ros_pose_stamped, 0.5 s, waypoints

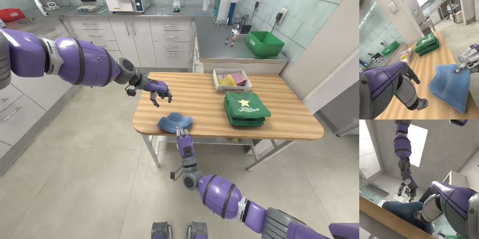R 475 9 837, 95 24 -20, 19 5 98, 1, tips 15 37 123, 16 60 125, 6 45 63, -10 43 56. L 590 78 900, 4 -10 -99, -38 92 -11, 29, tips 15 -17 124, 15 -77 126, 6 -44 74, -10 -40 66. Base. Head 0 52. Camera 161 0 1310, 62 0 -78, 0 -100 0
right_pose: {position: {x: 0.4748, y: 0.0089, z: 0.8368}, orientation: {x: 0.477, y: 0.610, z: 0.499, w: 0.388}}
right_gripper: {position: 0.0007}
right_thumb: {thumb_x: 0.0151, thumb_y: 0.0368, thumb_z: 0.1227}
right_index: {index_x: 0.0162, index_y: 0.0603, index_z: 0.1252}
right_middle: {middle_x: 0.0063, middle_y: 0.0446, middle_z: 0.0629}
right_ring: {ring_x: -0.0100, ring_y: 0.0429, ring_z: 0.0558}
left_pose: {position: {x: 0.5895, y: 0.0780, z: 0.9001}, orientation: {x: -0.192, y: 0.980, z: -0.053, w: 0.008}}
left_gripper: {position: 0.0285}
left_thumb: {thumb_x: 0.0153, thumb_y: -0.0167, thumb_z: 0.1242}
left_index: {index_x: 0.0153, index_y: -0.0769, index_z: 0.1255}
left_middle: {middle_x: 0.0062, middle_y: -0.0436, middle_z: 0.0744}
left_ring: {ring_x: -0.0103, ring_y: -0.0404, ring_z: 0.0657}
base: {forward: 0.0000, left: 0.0000, turn_left: 0.000}
head: {pan: -0.002, tilt: 0.902}

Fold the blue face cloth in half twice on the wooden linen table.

right_pose: {position: {x: 0.4737, y: 0.0099, z: 0.8375}, orientation: {x: 0.479, y: 0.615, z: 0.493, w: 0.386}}
right_gripper: {position: 0.0000}
right_thumb: {thumb_x: 0.0165, thumb_y: 0.0489, thumb_z: 0.1185}
right_index: {index_x: 0.0185, index_y: 0.0443, index_z: 0.1192}
right_middle: {middle_x: 0.0063, middle_y: 0.0439, middle_z: 0.0636}
right_ring: {ring_x: -0.0100, ring_y: 0.0422, ring_z: 0.0561}
left_pose: {position: {x: 0.5835, y: 0.0460, z: 0.8641}, orientation: {x: -0.251, y: 0.968, z: -0.011, w: 0.003}}
left_gripper: {position: 0.0306}
left_thumb: {thumb_x: 0.0149, thumb_y: -0.0159, thumb_z: 0.1242}
left_index: {index_x: 0.0153, index_y: -0.0781, index_z: 0.1255}
left_middle: {middle_x: 0.0062, middle_y: -0.0435, middle_z: 0.0744}
left_ring: {ring_x: -0.0103, ring_y: -0.0407, ring_z: 0.0650}
base: {forward: 0.0005, left: 0.0000, turn_left: 0.000}
